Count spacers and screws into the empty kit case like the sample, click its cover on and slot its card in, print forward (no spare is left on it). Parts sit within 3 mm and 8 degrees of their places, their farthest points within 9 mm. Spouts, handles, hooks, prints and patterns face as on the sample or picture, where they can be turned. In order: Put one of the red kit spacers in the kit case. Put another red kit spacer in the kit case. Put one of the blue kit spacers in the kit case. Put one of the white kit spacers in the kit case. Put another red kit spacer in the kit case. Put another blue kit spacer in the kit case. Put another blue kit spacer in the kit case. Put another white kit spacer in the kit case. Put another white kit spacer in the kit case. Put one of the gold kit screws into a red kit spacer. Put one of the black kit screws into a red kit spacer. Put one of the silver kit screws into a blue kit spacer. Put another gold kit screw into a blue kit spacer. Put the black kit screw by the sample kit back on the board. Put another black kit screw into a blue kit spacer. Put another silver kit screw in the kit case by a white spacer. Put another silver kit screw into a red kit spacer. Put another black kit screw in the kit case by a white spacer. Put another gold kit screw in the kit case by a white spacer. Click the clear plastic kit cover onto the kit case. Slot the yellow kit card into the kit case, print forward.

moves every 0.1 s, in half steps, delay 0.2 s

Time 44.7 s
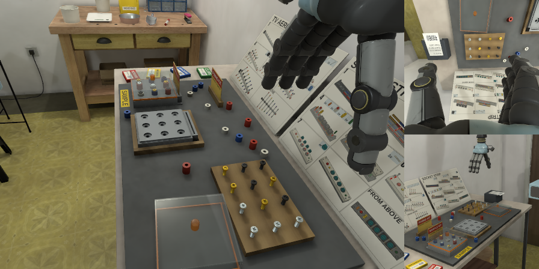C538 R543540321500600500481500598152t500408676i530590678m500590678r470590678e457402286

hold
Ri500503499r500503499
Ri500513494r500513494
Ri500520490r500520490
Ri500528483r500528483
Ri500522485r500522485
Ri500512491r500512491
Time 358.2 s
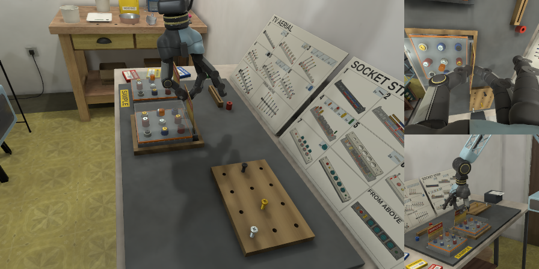C538 R496586407517598497595484527000t500490675i530597676m500510677r470595676e450429343

R505510499507500508500
R505508499505498507500
R506510494508498507500
R507512488509500508500
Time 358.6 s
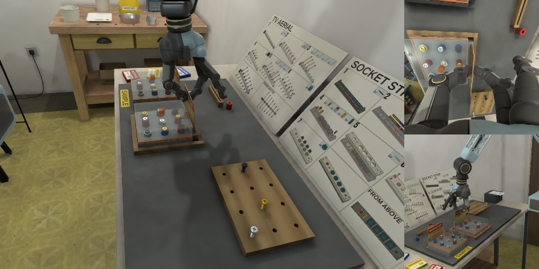C538 R497586407513599502595487527000t500490675i530597676m500510677r470595676e454430339

R507516488507500508500
R506514494
R503508499501500503500
hold
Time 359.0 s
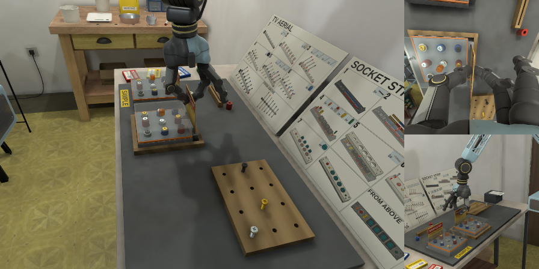C538 R498588406508599507596490527000t500490675i530597676m500510677r470595676e459431336

R501506498499500502500
hold
hold
R500502500
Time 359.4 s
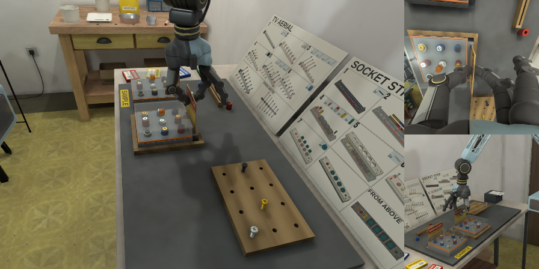C538 R499589406507599507596491527000t500490675i530597676m500510677r470595676e460431335

R499500502498500499500
R498498503494500499500
R496494507490500497500
R496492507490500497500e492502518
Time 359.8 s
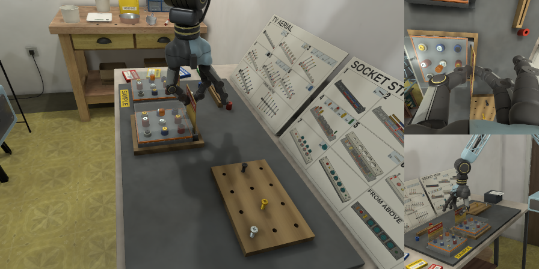C538 R498588406508600505596491527000t500490675i530597676m500511677r470595676e459431337

R496492507490502497500e493502517
R499496502492502498500
R496498502494500499500
hold
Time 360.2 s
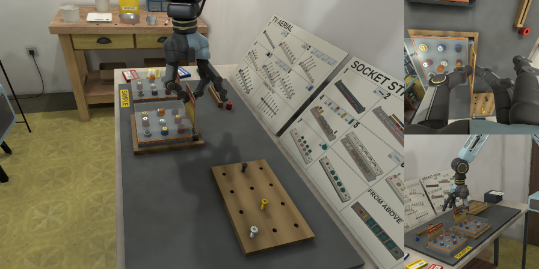C538 R498587407510600498596491527000t500490675i530597676m500511677r470595676e457432340

hold
hold
hold
R501500498
hold
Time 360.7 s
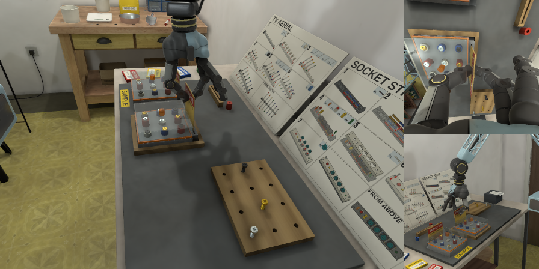C538 R497587408510599497596491527000t500490675i530597676m500511677r470595676e456432341

R503502499
Ri500499500m500489495
R500504500
hold
R500504500i500498500
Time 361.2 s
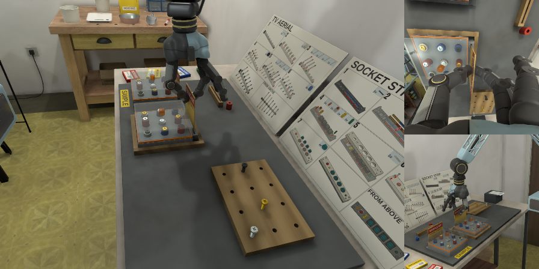C538 R498587408510599497596491527000t500490675i530596676m500511677r470595676e457432341

R500504500
hold
hold
hold
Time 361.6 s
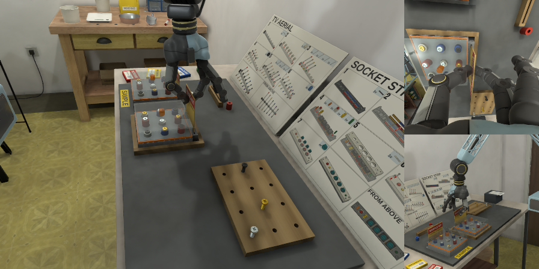C538 R498588408510599497596491527000t500490675i530594676m500510677r470595676e457432342

hold
R500502500503500502500
R502502501508500502500
R502502501508500502500
R500502500508498502500
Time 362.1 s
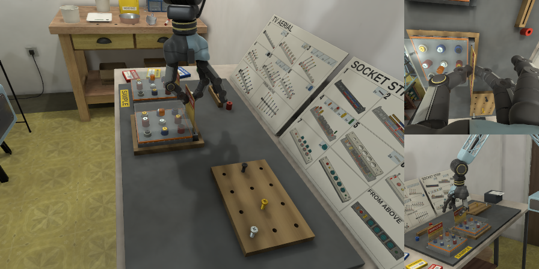C538 R498589408509600500596491527000t500490675i530594676m500510677r470595676e458432340

R501504498507498504500
R503504490507500504500
R504506489510500503500
R502508492508500502500
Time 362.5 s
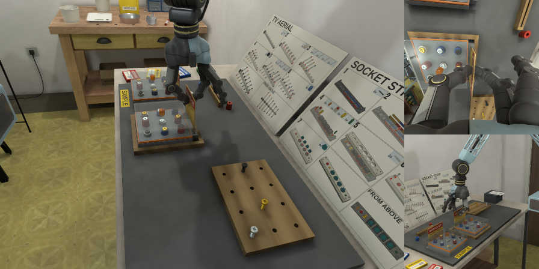C538 R498590407507600505596492528000t500490675i530594676m500510677r470595676e460432337

R502510497
R500508500502500501500
hold
hold
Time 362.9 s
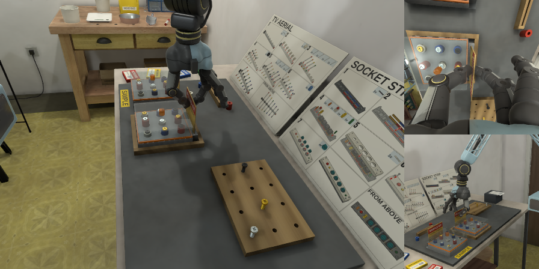C538 R499592407506599508596492527000t500490675i530594676m500510677r470595676e463433335

hold
hold
R501502498498500499500
Rt500504499m500491497
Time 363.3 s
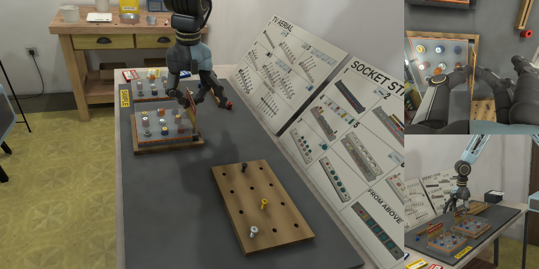C538 R499591406506599509596492527000t500490675i530594676m500510677r470595676e463433335

R502504501497500501500t500501500m500497499
Rt500499500m500501500
R500502500
Rt500499499m500501499
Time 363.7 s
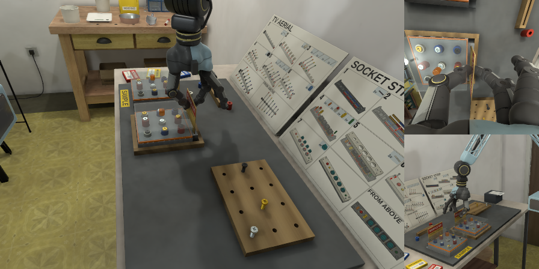C538 R499592406505600507596493527000t500489676i530594676m500511678r470595676e463433336

hold
Rt500496500i500504498m500503500r500504498
Rt500491500i500512494m500507500r500512494
Rt500489501i500516491m500509501r500517491
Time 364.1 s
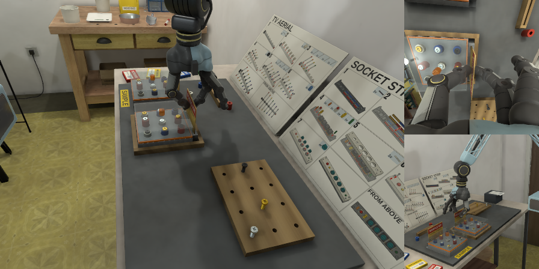C538 R499592406506600507596493527002t500488675i530595676m500513677r470595676e463433336

Ri500521488r500516490
Ri500514491m500503501r500515489
Ri500511492m500501500r500513490
Ri500507494r500508494
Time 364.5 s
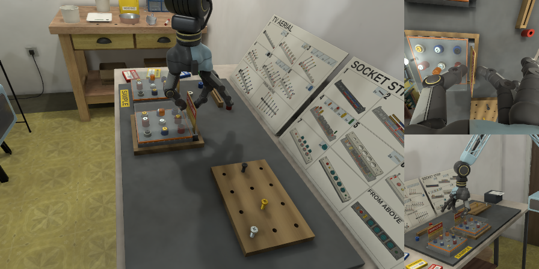C538 R499592406506600507596493527020t500478676i530617664m500521678r470614665e463433336

Rt500499500i500507495r500505496
Rr500503498
R500498500t500498500m500502500r500503498
R500486500t500495500m500505500
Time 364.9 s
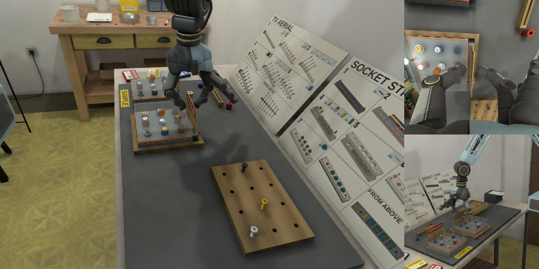C538 R499592406506600507596493527021t500477676i530625657m500521678r470623658e463433336

R501472498t500492500i500501499m500508500
R501448494t500489500i500502498m500510500
R503430486t500488500m500512500
R510422467t500488500m500512500
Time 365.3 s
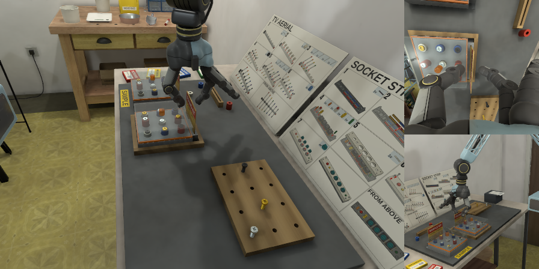C538 R499586406506600507596493527035t500470676i530623659m500528678r470625657e460430333

R514424451t500488500m500512500
R515434449t500489500m500510500
R510444458
R510456467
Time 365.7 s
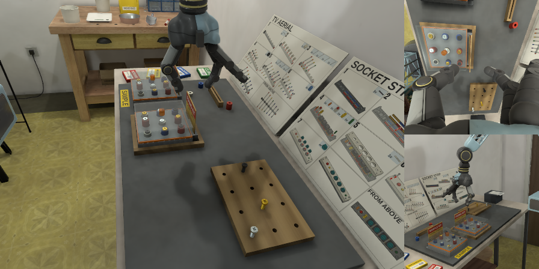C538 R502570397506600508596492527063t500457676i530623659m500542678r470625657e453422321

R509466473
R506474481
R503480486
R502488492
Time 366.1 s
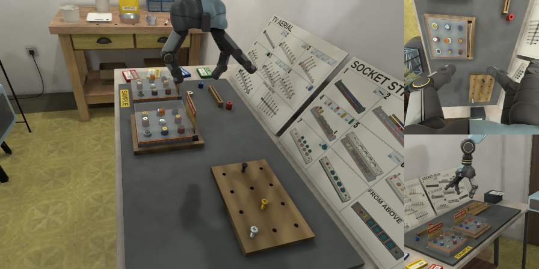C538 R503562391506600507596493527070t500452676i530623659m500545678r470625657e448418314

R501492494
hold
hold
hold
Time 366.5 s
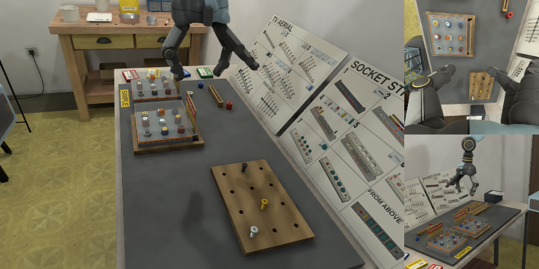C538 R504560390506600507596493527070t500452676i530623659m500545678r470625657e447417313

hold
hold
hold
hold
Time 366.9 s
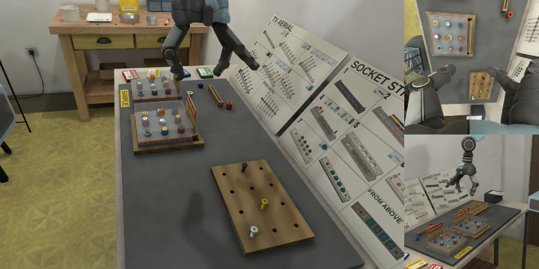C538 R504560390505600507596493527070t500452676i530623659m500545678r470625657e447417313

hold
hold
hold
hold
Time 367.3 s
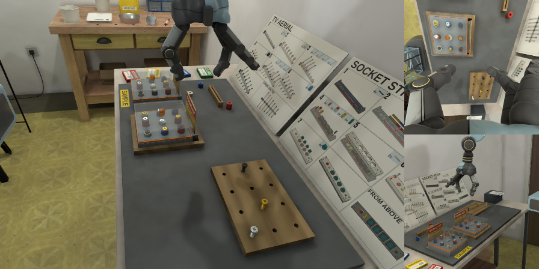C538 R504560390505600507596493527070t500452676i530623659m500545678r470625657e447417313

done
